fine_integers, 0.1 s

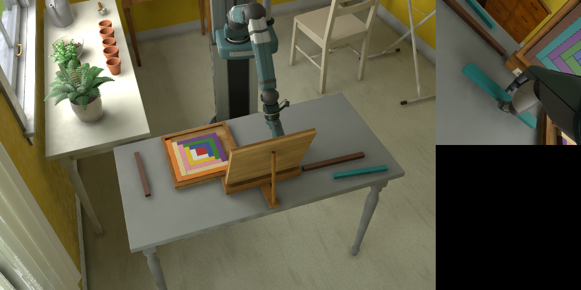R 671 81 800, -14 -2 -99, 98 11 -14, 9, tips 15 29 124, 15 63 125, 7 43 68. Base. Camera 1994 -272 2216, -69 4 -72, 12 99 -5
67056,8144,80025,-20272,-22729,1650,911,1522,2901,12392,1539,6280,12514,684,4343,6793,0,0,0

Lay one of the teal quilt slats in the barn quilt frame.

66459,6436,83527,-21021,-21100,1564,0,1620,4204,12037,1732,4994,12124,682,4341,6561,-4,0,0
